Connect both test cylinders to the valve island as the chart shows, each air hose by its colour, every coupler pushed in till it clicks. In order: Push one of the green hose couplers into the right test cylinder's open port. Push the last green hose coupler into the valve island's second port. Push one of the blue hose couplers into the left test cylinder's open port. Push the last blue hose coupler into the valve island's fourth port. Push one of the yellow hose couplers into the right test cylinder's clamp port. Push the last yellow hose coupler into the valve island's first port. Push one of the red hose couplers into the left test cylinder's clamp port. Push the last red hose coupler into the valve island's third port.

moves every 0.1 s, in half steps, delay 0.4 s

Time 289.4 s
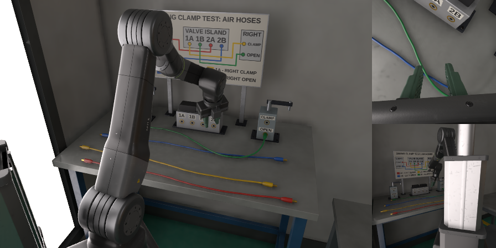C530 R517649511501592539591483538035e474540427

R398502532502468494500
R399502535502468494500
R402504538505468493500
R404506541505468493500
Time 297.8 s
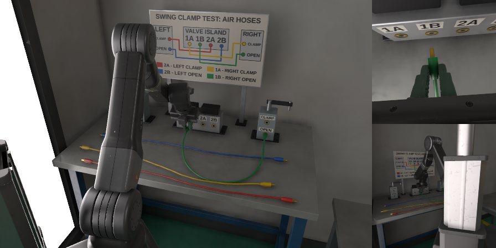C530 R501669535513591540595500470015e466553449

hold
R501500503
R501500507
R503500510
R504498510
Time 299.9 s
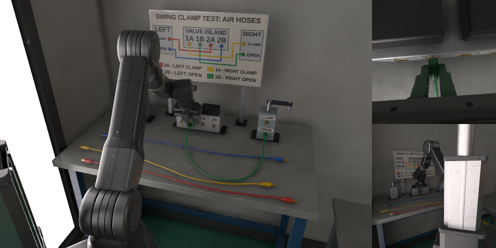C530 R503669543512591539595500470015e468558453

hold
hold
R500496496
R495482485
R491466475500498500500
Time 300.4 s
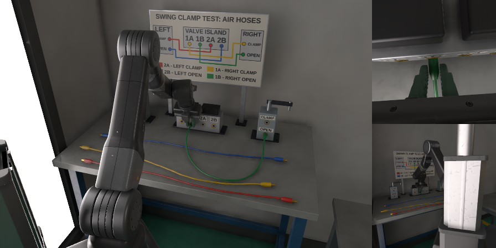C530 R503669543513591540595500470031e468557453

R486454466500490500500
R477450460500480500500
R466450460500472500500
R454454460500468500500
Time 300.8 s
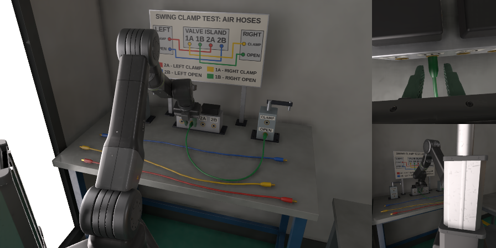C530 R502666541512591540596500471031e467554450

R442462463500464500500
R432468466500464500504
R427476472500464500500
R424482480500462500500
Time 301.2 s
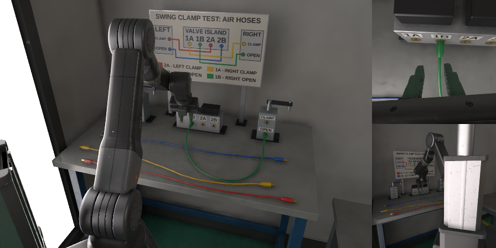C530 R495656532505591542599500490031e465546439

R422490490499462502500
R420496495499464502500
R419500502500464500500
R420502506500464500500
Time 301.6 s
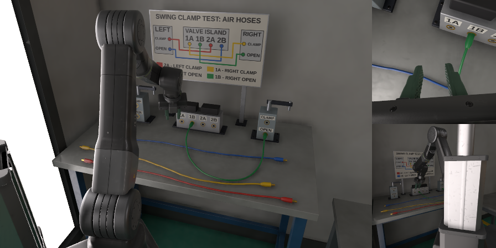C530 R480650527493590542598499518035e460541432

R422504511499464502500
R423508514499464502500
R423510514500462500500
R423512514500462500500
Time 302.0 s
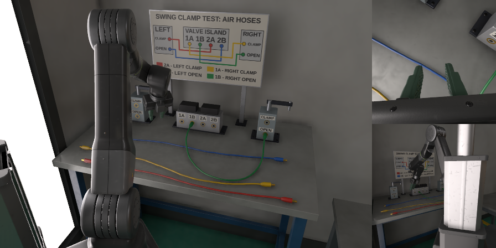C530 R462650527482591538590499544035e456541432

R424514512500464500500
R424518512500464500500
R424520512499464502500
R427524509499464502504
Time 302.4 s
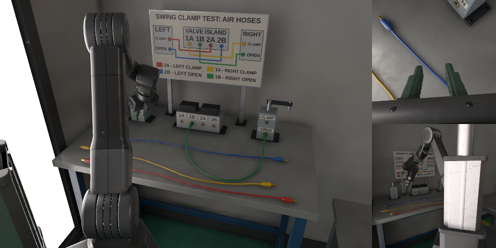C530 R445653531472591531574500567035e451544438

R431526506502464501500
R435526506502468501500
R443526503499472502500
R452526502499476502504
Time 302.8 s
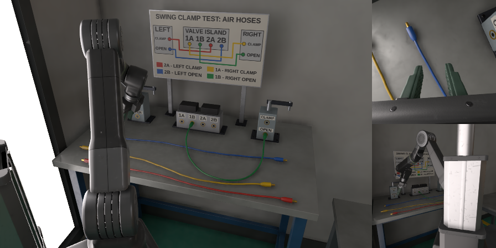C530 R428658534465591522553500585035e445550445

R461522501502484501497
R470516499500492500500
R482508497
hold
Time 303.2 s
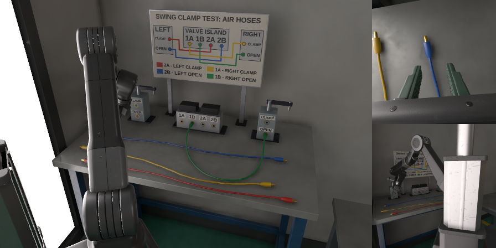C530 R415664535460591514533500594039e440556451

hold
R503498499
hold
hold
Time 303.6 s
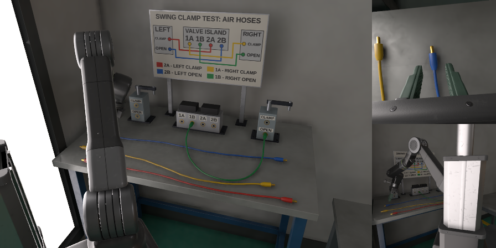C530 R411666535460591512529501596036e437557452

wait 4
R503500499
hold
hold
hold
R494510498502498501497
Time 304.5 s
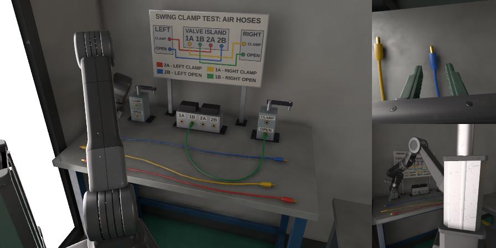C530 R411666535460591512530501595036e438557452

R490524498502496501493
R487532499500494500500
R487532501
R488528502500496500500
R489524500
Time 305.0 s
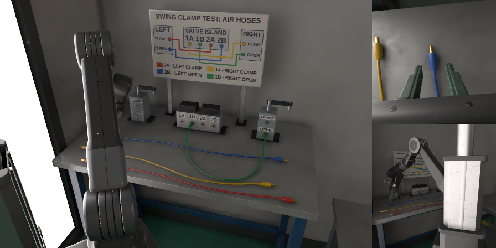C530 R411668535459591512529500596036e437559454

R492516499
R494512500
hold
hold
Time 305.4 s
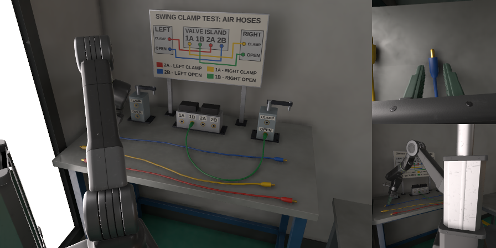C530 R408675536459591510525500597029e435563457

R501498498500500500472
hold
hold
hold
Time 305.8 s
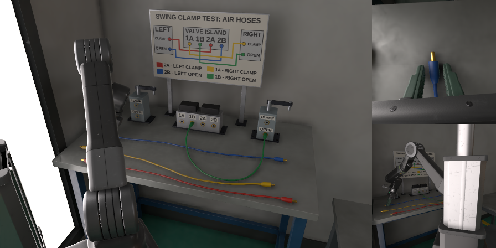C530 R407677536459591510525500597029e434564458

hold
hold
hold
hold
R508482497500504500500
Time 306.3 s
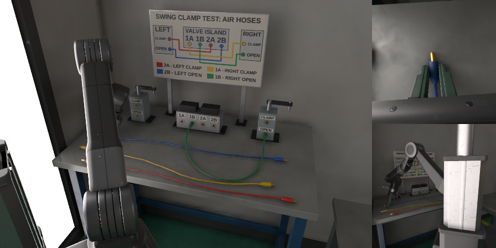C530 R407677536459591510525500597015e434564458

R515466495500508500500
R517466494502516501500
R515472495500524500500
R514472497500532500500
R516470498500536500500
R520470498501536498500
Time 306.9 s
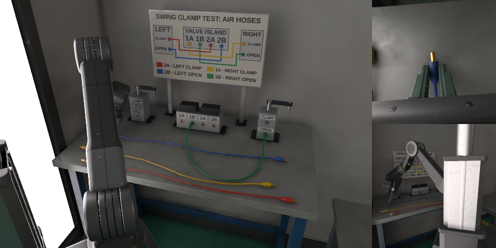C530 R409673536460591512530500595015e436560455

R522472500501536498500
R523472501500538500500
R525474502500538500500
R526476504500538500500
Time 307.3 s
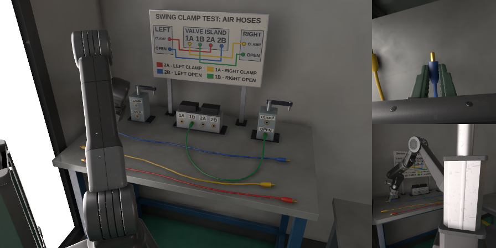C530 R412667535464591522552500585014e437554449

R527482507500538500500
R529488514500538500500
R530496517501538498500
R527506518501538498500
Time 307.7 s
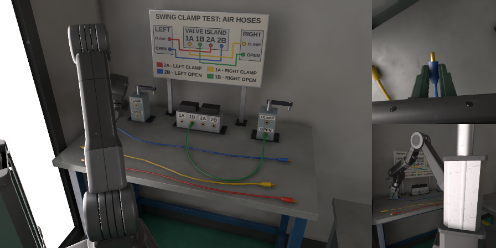C530 R417662536472591531574500567014e437550444

R525510519500536500500
R522514520500536500500
R522516520502538501500
R520518521503538499500
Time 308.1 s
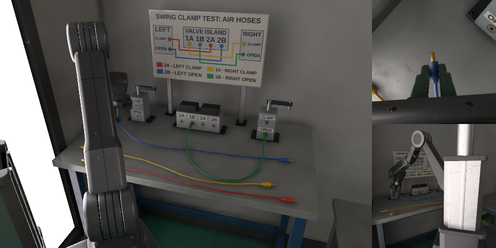C530 R423660539482591538590500543014e437550444

R518518520500538500500
R517516522500538500500
R517516522500538500500
R515514521502536501500
